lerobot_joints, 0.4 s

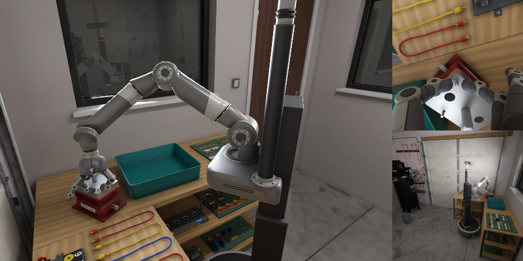R joints -6 51 29 84 -45 62 -11, 633 269 146, 0 0 -100, 79 61 0, 17, tips 0 -22 158, 30 110 168, 0 18 160, -30 110 169. Torso joints 834. Base. Camera -109 867 753, 37 -86 -35, -92 -40 0
{"j1.pos": -6.0, "j2.pos": 51.3, "j3.pos": 29.2, "j4.pos": 83.7, "j5.pos": -45.3, "j6.pos": 61.6, "j7.pos": -10.5, "grip.pos": 11, "thumb_x.pos": 0.0, "thumb_y.pos": -21.9, "thumb_z.pos": 158.0, "index_x.pos": 30.3, "index_y.pos": 109.7, "index_z.pos": 168.2, "middle_x.pos": 0.0, "middle_y.pos": 18.1, "middle_z.pos": 160.3, "ring_x.pos": -30.3, "ring_y.pos": 109.5, "ring_z.pos": 168.5, "t1.pos": 834.1, "forward.pos": 0.0, "left.pos": 0.0, "turn_left.pos": 0.0}

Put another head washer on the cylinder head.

{"j1.pos": -4.9, "j2.pos": 49.3, "j3.pos": 29.6, "j4.pos": 85.2, "j5.pos": -44.8, "j6.pos": 62.1, "j7.pos": -10.9, "grip.pos": 11, "thumb_x.pos": 0.0, "thumb_y.pos": -21.6, "thumb_z.pos": 158.1, "index_x.pos": 30.3, "index_y.pos": 124.2, "index_z.pos": 158.1, "middle_x.pos": 0.0, "middle_y.pos": 18.9, "middle_z.pos": 160.2, "ring_x.pos": -30.3, "ring_y.pos": 124.2, "ring_z.pos": 156.9, "t1.pos": 834.2, "forward.pos": 0.1, "left.pos": 0.0, "turn_left.pos": 0.0}
